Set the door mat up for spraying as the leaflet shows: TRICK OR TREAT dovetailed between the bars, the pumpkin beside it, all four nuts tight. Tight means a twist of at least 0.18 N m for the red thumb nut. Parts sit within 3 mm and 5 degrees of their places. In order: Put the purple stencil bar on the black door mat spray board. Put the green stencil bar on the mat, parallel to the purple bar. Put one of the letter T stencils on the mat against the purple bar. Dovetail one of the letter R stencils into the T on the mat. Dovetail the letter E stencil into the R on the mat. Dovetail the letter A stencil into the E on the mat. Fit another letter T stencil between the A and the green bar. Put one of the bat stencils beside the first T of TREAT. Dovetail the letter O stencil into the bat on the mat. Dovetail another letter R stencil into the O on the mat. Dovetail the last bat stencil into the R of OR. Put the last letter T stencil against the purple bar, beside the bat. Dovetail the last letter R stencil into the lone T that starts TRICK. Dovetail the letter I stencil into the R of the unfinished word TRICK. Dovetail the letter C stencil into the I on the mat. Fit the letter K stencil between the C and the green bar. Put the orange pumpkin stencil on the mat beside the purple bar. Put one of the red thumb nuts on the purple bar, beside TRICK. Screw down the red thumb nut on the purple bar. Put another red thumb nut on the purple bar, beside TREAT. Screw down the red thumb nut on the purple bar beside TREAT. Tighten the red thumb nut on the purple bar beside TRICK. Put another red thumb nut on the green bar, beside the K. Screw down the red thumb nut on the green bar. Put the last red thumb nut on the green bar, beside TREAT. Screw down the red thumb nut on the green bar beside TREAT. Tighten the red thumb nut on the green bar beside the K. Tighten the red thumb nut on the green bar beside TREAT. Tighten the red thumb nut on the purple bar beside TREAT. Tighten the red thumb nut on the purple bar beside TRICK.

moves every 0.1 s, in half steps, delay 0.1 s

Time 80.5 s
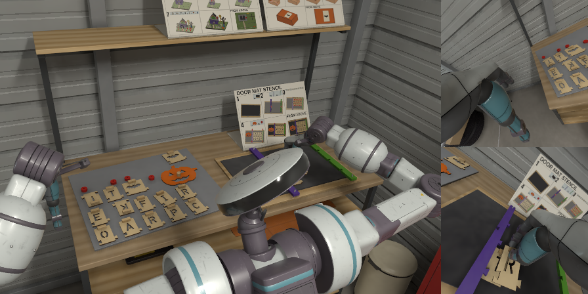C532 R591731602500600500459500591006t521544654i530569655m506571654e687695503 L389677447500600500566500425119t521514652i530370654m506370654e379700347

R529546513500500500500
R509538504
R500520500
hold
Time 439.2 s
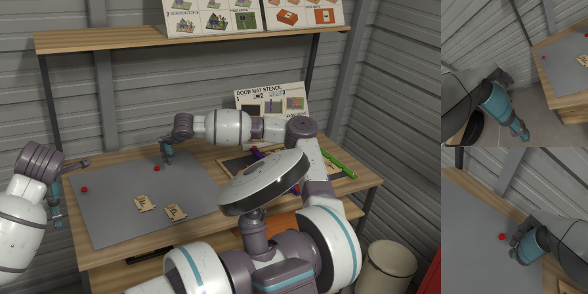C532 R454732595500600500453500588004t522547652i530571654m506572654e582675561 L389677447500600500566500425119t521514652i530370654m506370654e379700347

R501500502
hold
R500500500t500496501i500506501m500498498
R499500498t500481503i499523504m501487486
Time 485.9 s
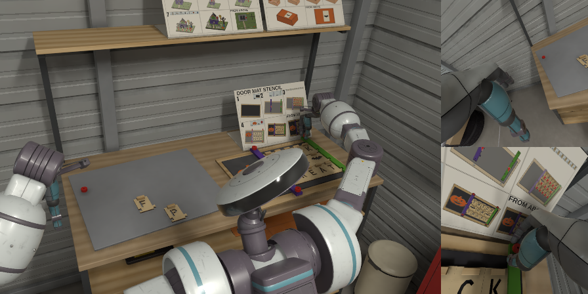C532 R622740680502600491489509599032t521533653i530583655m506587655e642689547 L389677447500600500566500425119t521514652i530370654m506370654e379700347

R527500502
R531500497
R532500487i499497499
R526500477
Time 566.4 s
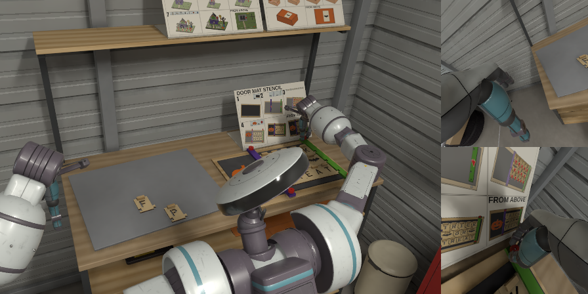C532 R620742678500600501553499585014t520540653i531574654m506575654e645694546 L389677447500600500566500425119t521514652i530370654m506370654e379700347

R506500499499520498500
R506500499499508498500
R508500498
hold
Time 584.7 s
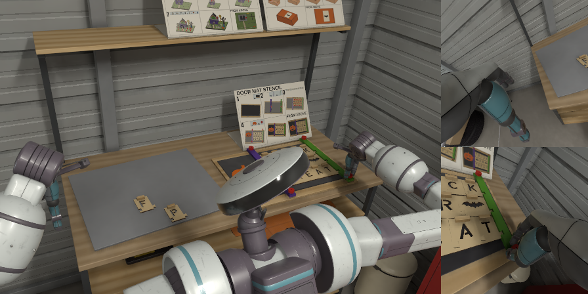C532 R655742598499600501542500591014t530543652i531576653m505580653e700694471 L389677447500600500566500425119t521514652i530370654m506370654e379700347

Rt494492501i499511501m501504501
Rt495496501i499508501m501500501
Rt497498501i500505501m500498501
hold
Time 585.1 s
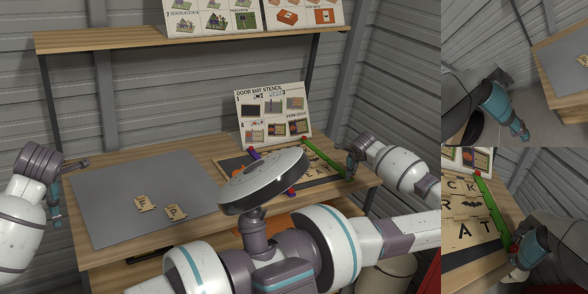C532 R656742597499600501542500591034t523532653i529587654m506587654e700694471 L389677447500600500566500425119t521514652i530370654m506370654e379700347

R503498501499502498500t499499500
R503492501i500501500
R499480498i500498500
R492470495500498500500i500496500
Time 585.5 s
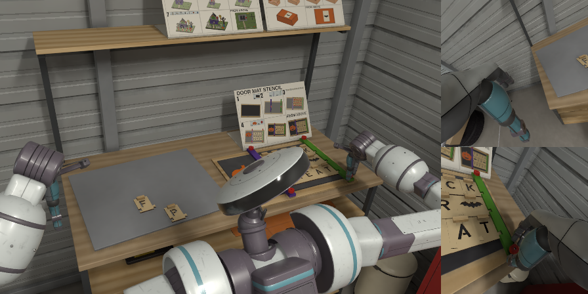C532 R656741598500600500543500590036t522531653i530590655m506585655e700694472 L389677447500600500566500425119t521514652i530370654m506370654e379700347

R479470489500488500500
R466478486500478500500
R454490479500470500500
R445498475498466501500e503508489
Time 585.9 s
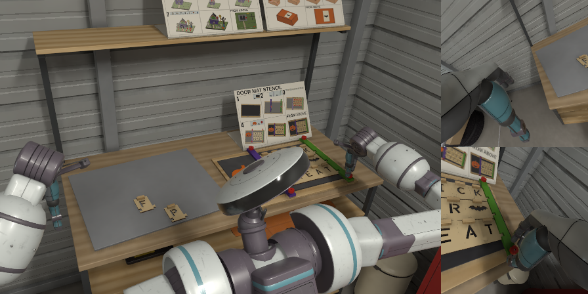C532 R652735595500600501535499594034t521531653i529586655m506585655e700693471 L389677447500600500566500425119t521514652i530370654m506370654e379700347

R441500473498464501500
R439500474498464501500
R438500472498464501500
R438500472499462503500
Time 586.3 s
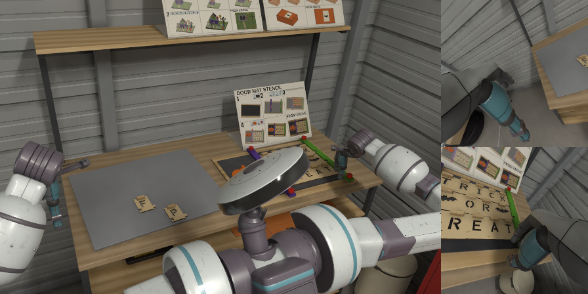C532 R640735590501600500510500600034t521531653i529586655m506585655e701694469 L389677447500600500566500425119t521514652i530370654m506370654e379700347

R438500472501462502500e501506495
R438500472501462502500e498510504
R439500474498464501500
R438502472498464501500
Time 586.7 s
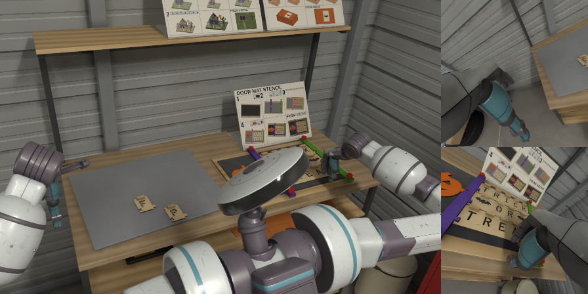C532 R626735584501600501481499598034t521531653i529586655m506585655e701695468 L389677447500600500566500425119t521514652i530370654m506370654e379700347

R438502472498462501500
R438500472498462501500
R439500474499464503500
R439502474499464503500e493506523
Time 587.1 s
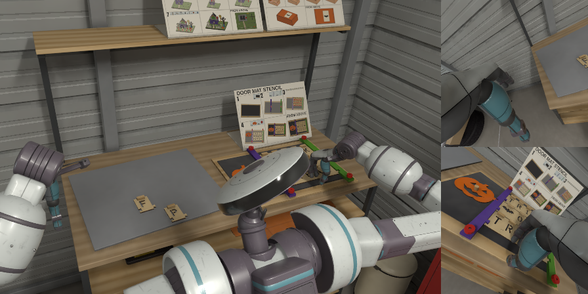C532 R613735578501600500455500589034t521531653i529586655m506585655e700694471 L389677447500600500566500425119t521514652i530370654m506370654e379700347

R438502472498462501500e492506529
R438500472498462501500e491504531
R438500472498464501500
R442500474498464501500
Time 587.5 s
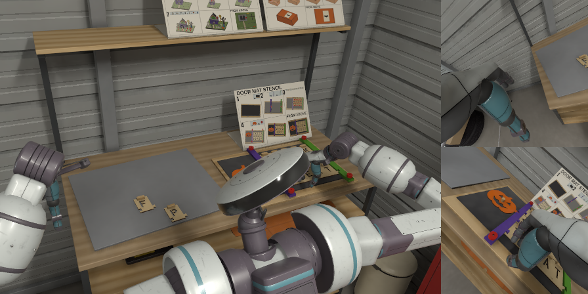C532 R599735572501600501432500574034t521531653i529586655m506585655e699695476 L389677447500600500566500425119t521514652i530370654m506370654e379700347

R449500477498466501500
R459502483498470501500
R471514487498482501500
R483520492
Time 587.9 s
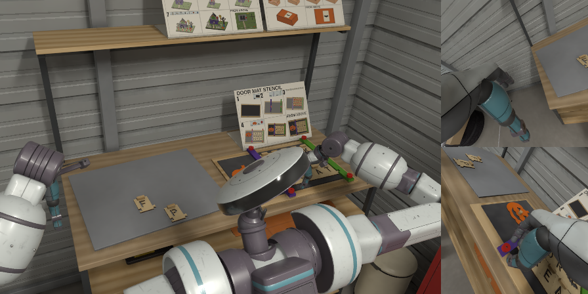C532 R588735567501600500416500554034t521531653i529586655m506585655e696695483 L389677447500600500566500425119t521514652i530370654m506370654e379700347

R492514495
hold
hold
hold
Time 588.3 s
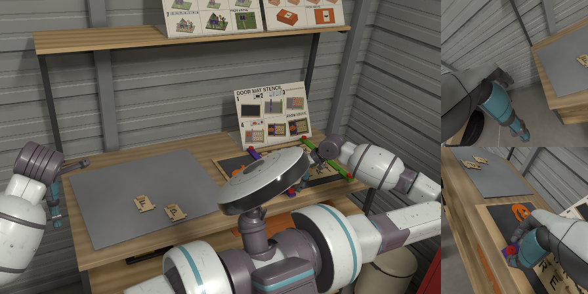C532 R586738566500600500415500552034t521531653i529586655m506585655e696695484 L389677447500600500566500425119t521514652i530370654m506370654e379700347

hold
hold
R499500503
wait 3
Ri500499500
R499506498t500504499i500496499m500499499
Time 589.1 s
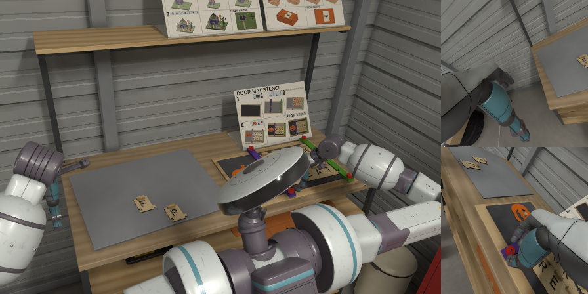C532 R586738566500600500415500552034t521531653i529586655m506585655e696695484 L389677447500600500566500425119t521514652i530370654m506370654e379700347

R501510497t500502500i500498500m500499500
R501512497501498502500t500503500i500498500m500499500
R501512497t500505499i500497499m500498500
R501512497t500499500i500501500m500499500
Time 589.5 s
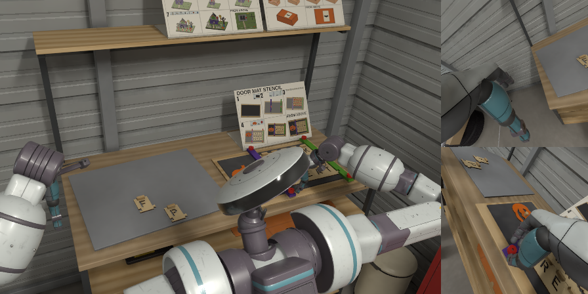C532 R586740566500600500414500552029t522533653i529583655m506584654e696695483 L389677447500600500566500425119t521514652i530370654m506370654e379700347

R500510500
hold
Rm500501500
Rt500501500i500498500m500498500
Rt500505500i500494500m500495500
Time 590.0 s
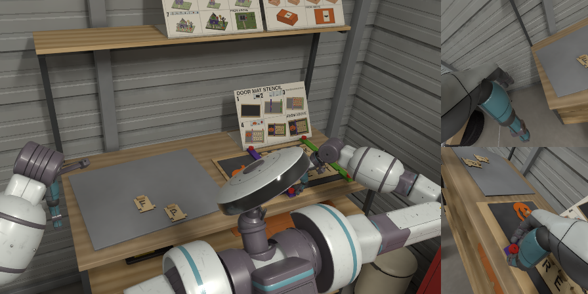C532 R586741566500600500414499552031t521532653i529584655m506583654e696695483 L389677447500600500566500425119t521514652i530370654m506370654e379700347

Rt500508500i500491500m500491500
Rt500510500i500495500m500495500
Rt500503500i500499500m500495500
Rt500504499i500495499m500499500
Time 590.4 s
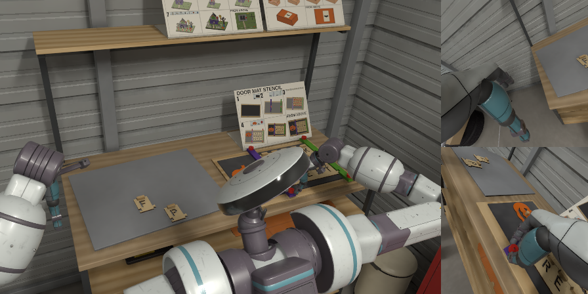C532 R586741566500600500414499552018t521538654i529578655m506576654e696695483 L389677447500600500566500425119t521514652i530370654m506370654e379700347

Rt501513495i500488496m500496498
Rt502522492i500482494m500494497
R500500500500504500500t501517495i500486496m500496498
R500500500500518500500t501517495m500496499
R500500500500530500500t502520494i499485495
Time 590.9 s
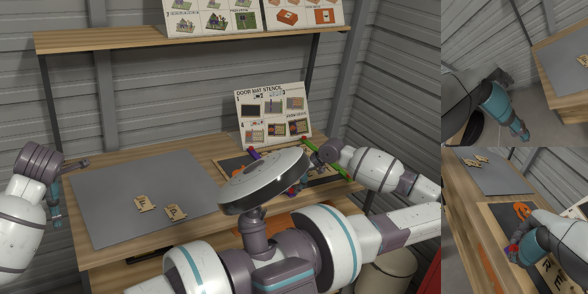C532 R586741566499600500416499554015t522539653i530576655m506573653e697694482 L389677447500600500566500425119t521514652i530370654m506370654e379700347

R500500500502536499500t503523492i499483494m501496498e501504495
R500500500502538499500t504520494i499485495
R501500502500538500500t505517495i499487496m500497499
R501500502500536500500
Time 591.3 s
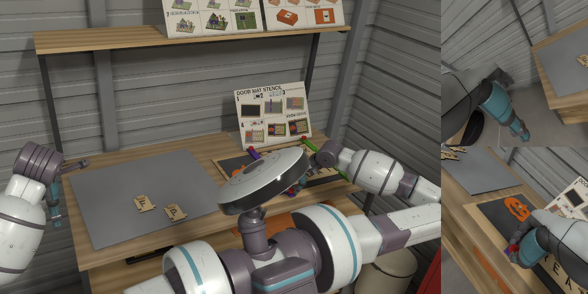C532 R586741565500600501431499572014t518540652i531575655m506573653e697695481 L389677447500600500566500425119t521514652i530370654m506370654e379700346

R501500502502536499500t508520494i498487495m500495498
R502500503502538499500t509522493i498485495m501494498
R502500503500538500500t510525492i498484494m501493497
R504498502500536500500
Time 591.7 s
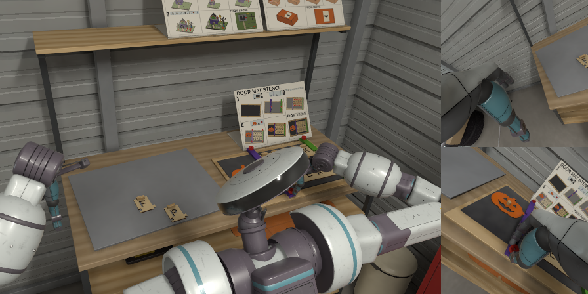C532 R585741565499600501453499588014t517540652i531575655m506574654e697694483 L389677447500600500566500425119t521514652i530370654m506370654e379700346

R503498501502522499500t510524492
hold
hold
R504500502499504498500t511523492i498485494m500494497
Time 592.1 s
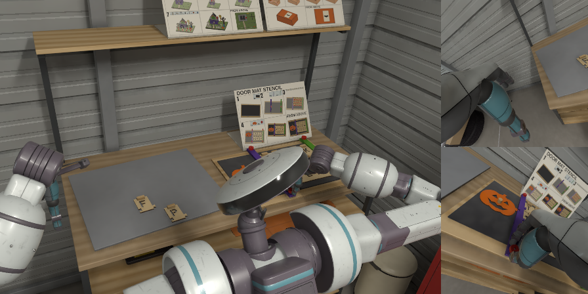C532 R585741565499600501467499595014t517540652i531575655m506574654e696694485 L389677447500600500566500425119t521514652i530370654m506370654e379700346

R501500502499518498500
R501498502500532500500t512522493m500495498
R501498502500538500500
R501500502499538498500t511524492i499483494m501494498
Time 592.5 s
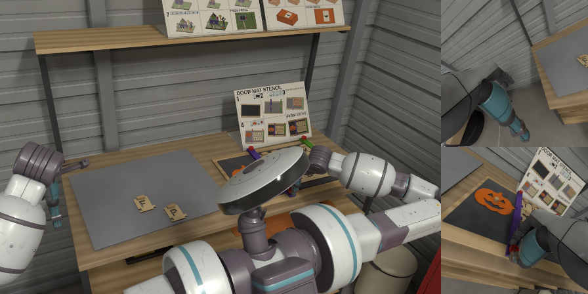C532 R585741565499600501479499598014t519540652i530575654m505574654e695694487 L389677447500600500566500425119t521514652i530370654m506370654e379700346

R501500502499538498500
R501498502499536498500
R501498502501522497500
hold
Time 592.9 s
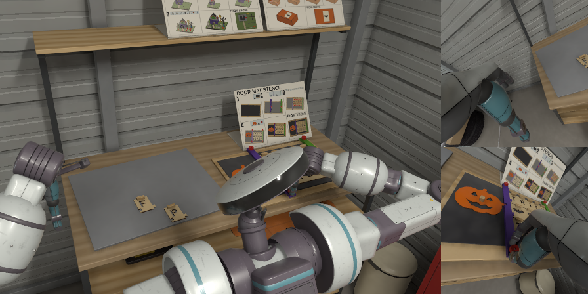C532 R585741566499600500506500600014t519540652i531575654m506574654e691694495 L389677447500600500566500425119t521514652i530370654m506370654e379700347

Rt513524492i498485494m500493497
R503500501500502500500
hold
hold
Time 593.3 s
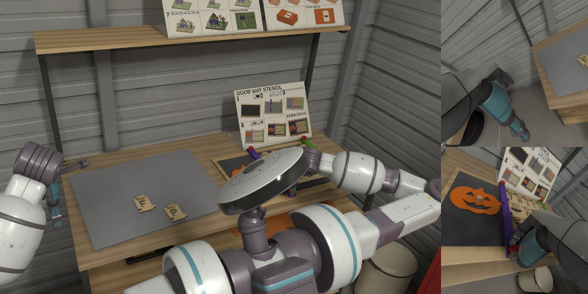C532 R585741566500600501508499600014t519540653i531574654m506574654e691694496 L389677447500600500566500425119t521514652i530370654m506370654e379700347

R500500500500500500500
Rt514523492i498485495
hold
hold
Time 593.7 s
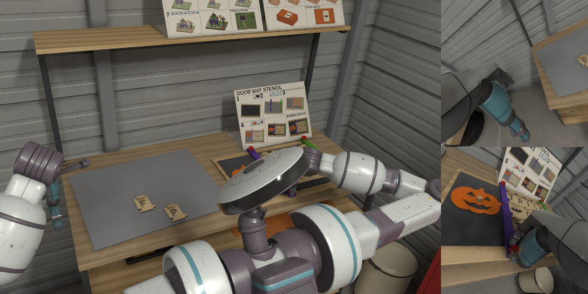C532 R585741566499600501507499600014t519540653i530575655m506574654e691694496 L389677447500600500566500425119t521514652i530370654m506370654e379700347

Rt512519495i499488496m500495498
Rt505507498i500495498m500498499
Rt500499500i500500499m500501500
Ri500501500
Rt500499500m500501500
Ri500501500m500501500
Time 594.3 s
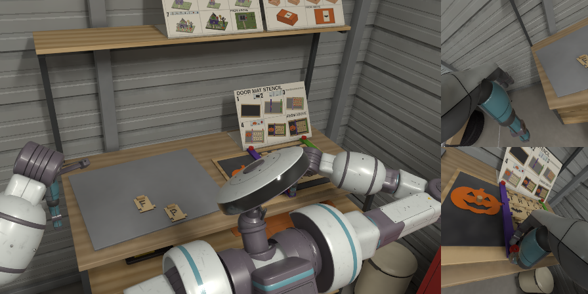C532 R585741566499600501508499600018t518537653i531576655m505576654e691694496 L389677447500600500566500425119t521514652i530370654m506370654e379700347

Rt501498500i499502500m500503500
Rt502494500i499507500m500507500
Rt503491500i499510500m500508500
Rt502495500i500507499
Ri500503500
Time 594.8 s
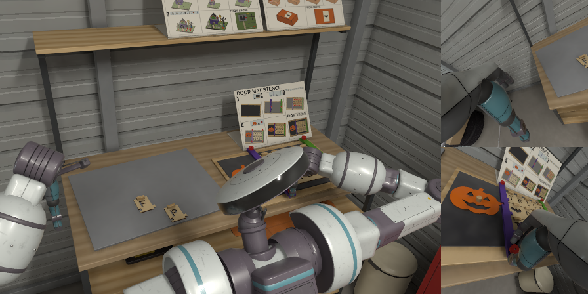C532 R585741566499600501508499600030t520532653i530583655m505582654e691694496 L389677447500600500566500425119t521514652i530370654m506370654e379700347

hold
Ri500499500
R500498500i500499500
R503492501499502498500
R501482502
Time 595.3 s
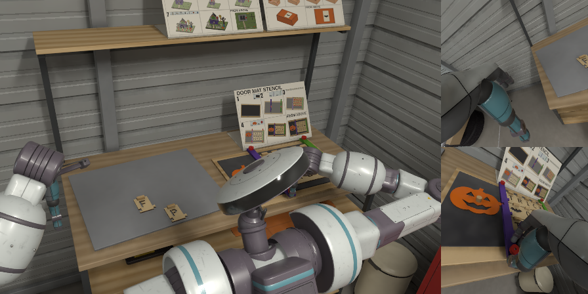C532 R585741566500600501508499600034t521530653i530585654m505585654e691694496 L389677447500600500566500425119t521514652i530370654m506370654e379700347

R497472507500500500500
R488472526500492500500
R477478551500484500500
R469490575498478501500
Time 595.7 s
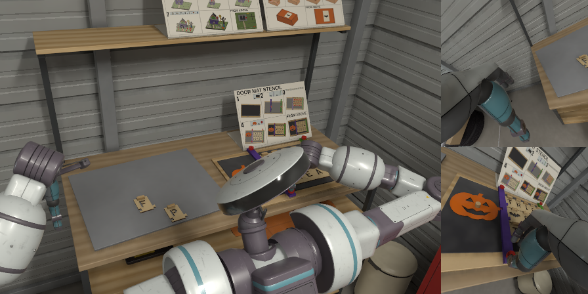C532 R583736569500600501505499600034t521530653i530585655m505585654e690694499 L389677447500600500566500425119t521514652i530370654m506370654e379700347

R460498592500472500500
R457500599500470500500
R457500599500470500500
R457500599503470501500
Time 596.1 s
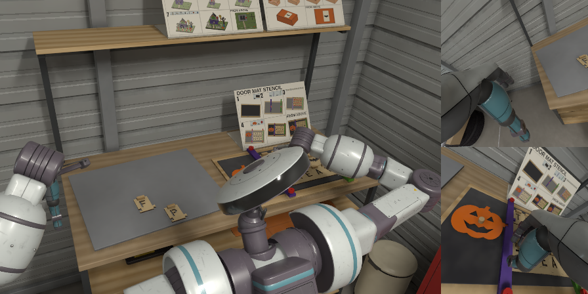C532 R575735589500600499485501599034t521530653i530585655m505585654e683695510 L389677447500600500566500425119t521514652i530370654m506370654e379700347

R457500599503470501500e460502553
R457500599503472501500e457498552
R457500599503472501500e450500556
R457504599501470502500e444504558
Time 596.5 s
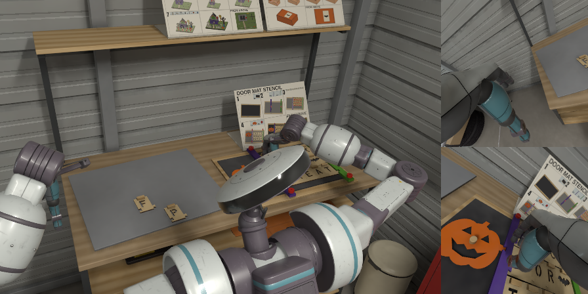C532 R566735610501600500463501593034t521530653i530585655m505585654e673695523 L389677447500600500566500425119t521514652i530370654m506370654e379699346

R458500600501470502500e439506558
R458498601504470502500e437502555
R459500598503470501500
R460498592503472501500
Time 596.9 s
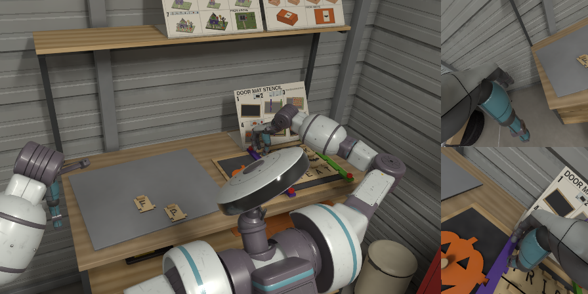C532 R557735632501600500443501582034t521530653i530585655m505585654e659696536 L389677447500600500566500425119t521514652i530370654m506370654e379700347

R465504580503474501500
R478512556503484501500
R488520531503494501500
R497514511
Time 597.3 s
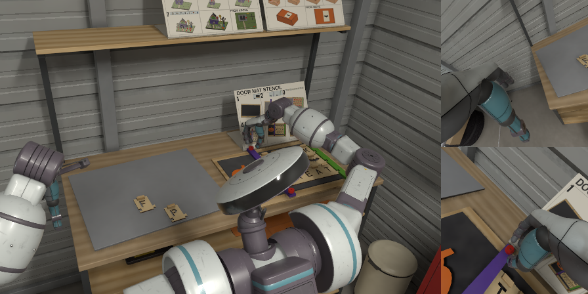C532 R551737647501600500431501573034t521530653i530585655m505585654e645698546 L389677447500600500566500425119t521514652i530370654m506370654e379700346

hold
hold
hold
Ri500499500m501499500
R497504499t501500500m501500500
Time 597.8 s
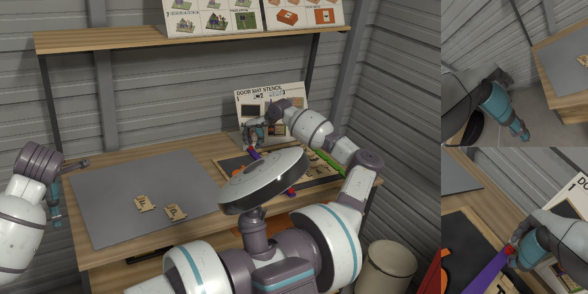C532 R550738647500600501431500573034t521530653i530585655m505585654e644699546 L389677447500600500566500425119t521514652i530370654m506370654e379700347

R496508498t501505499i500496499m500498499
R498512497t501502500i500499500m500499500
R499512498t500503500i500498500
R498510497t501507499i500495499m500498500
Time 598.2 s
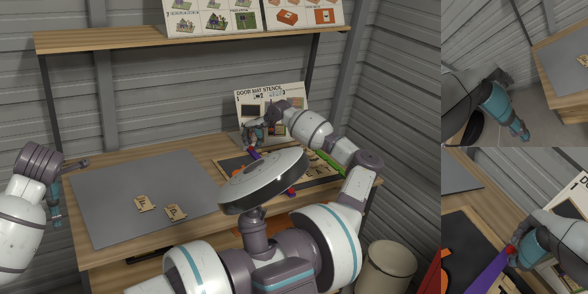C532 R550739647500600501431500573030t522533652i530583654m506584654e644699546 L389677447500600500566500425119t521514652i530370654m506370654e379700347

R496510498t500498500i500501500m500501500e502496499
R498510497500498500500t500498501
Rm500501501
hold
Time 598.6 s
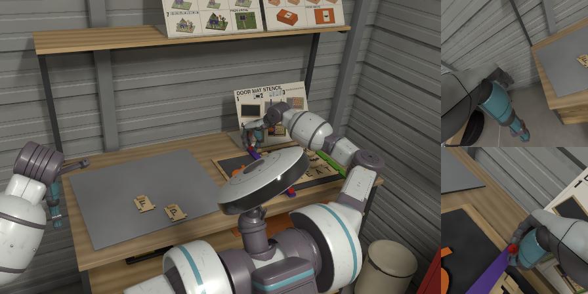C532 R549741647500600501431500572029t522533652i530582654m506584654e645699546 L389677447500600500566500425119t521514652i530370654m506370654e379700347

hold
Rt500503500i500497500m500497500
Rt500507500i500493500m500493499
Rt500510500i500490500m500490499
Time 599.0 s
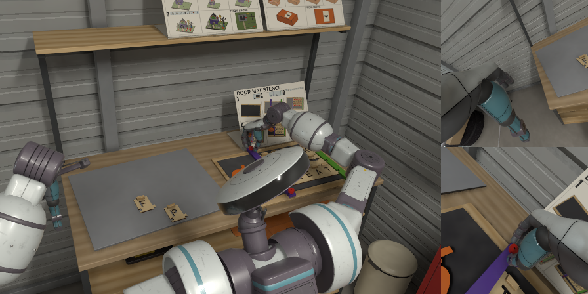C532 R550741646500600501431500572028t522534653i530582654m506582655e645699546 L389677447500600500566500425119t521514652i530370654m506370654e379700347

Rt500505500i500496500m500495500
Rt500499500i500501500m500496500
Rt500506498i500495499m500500499
Rt501517495i499488497m500496498
Rt502525492i499483495m500495497
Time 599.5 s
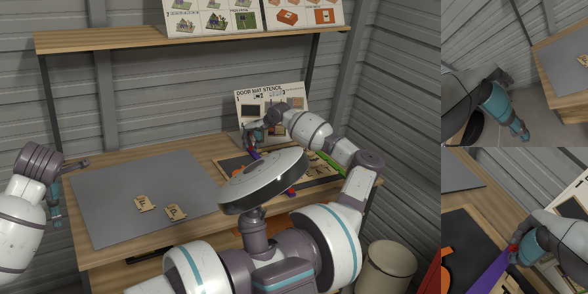C532 R549741646500600501431500572018t521538653i530578655m506575654e645699546 L389677447500600500566500425119t521514652i530370654m506370654e379700347

R498502501500510500500
R499502503501526502500t503525491i499483494m501495498
R499502503501534502500t504526491
R499502503500538500500
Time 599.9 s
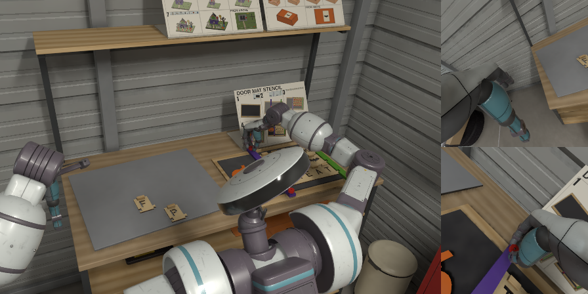C532 R549741646500600501437499578014t520540653i530576655m506573653e645699546 L389677447500600500566500425119t521514652i530370654m506370654e379700347

R502502503500538500500t507526491m500494498
R502500503502538499500
R502500503502540499500t510525491m500493497e493490504
R502500503500540500500
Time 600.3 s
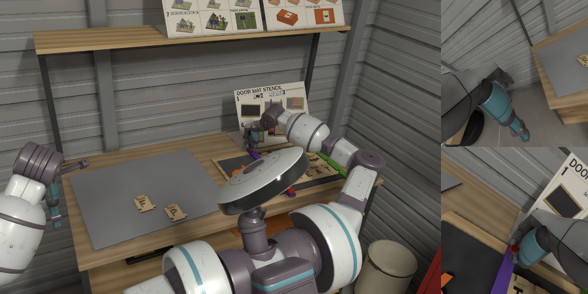C532 R549741646500600501460499592014t516540653i530575654m506575654e645699546 L389677447500600500566500425119t521514652i530370654m506370654e379700346

R503500505500540500500t513524493i499486495
R504500502500540500500
R501500502502528499500t514524493m500494498
R501500502501514497500
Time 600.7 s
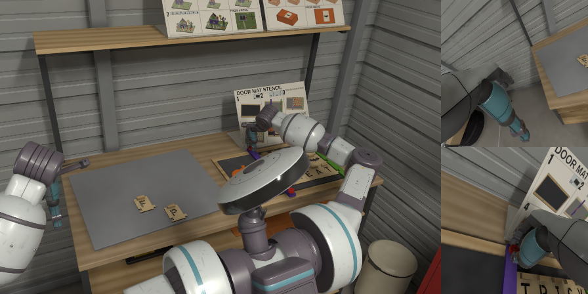C532 R549742646499600500488499599013t515541652i530575654m506573653e642698547 L389677447500600500566500425119t521514652i530370654m506370654e379700347

Rt515523493m500497499
Rt516522493i499486495m500498499
Rt516521493i499487495
R498500501500510500500t517520494
